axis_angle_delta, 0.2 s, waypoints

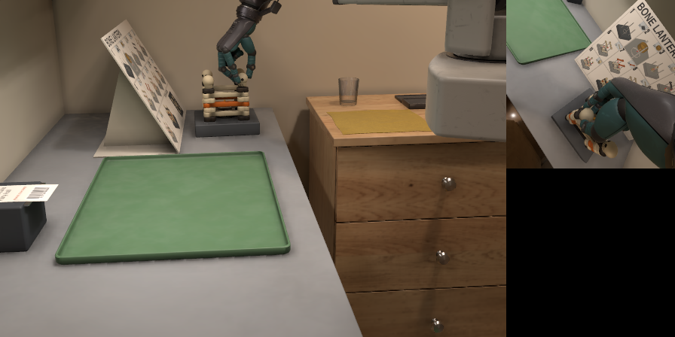R 649 -289 143, -15 -16 -98, 66 72 -22, 19, tips 15 30 122, 24 64 123, 6 64 123, -8 28 67, -17 30 58. Base. Camera -7 1170 431, 38 -87 -31, -92 -39 -2

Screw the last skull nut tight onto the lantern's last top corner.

position: 0.0 -0.1 0.0; rotation: 0.01 -0.02 -1.00 31.0; gripper: 0.4; thumb: 0.3 1.5 -0.5; index: -0.1 -1.0 -0.2; middle: 0.0 -0.7 -0.3; ring: 0.0 0.0 -0.2; little: 0.0 0.0 -0.1
base: 0.0 0.0 0.0
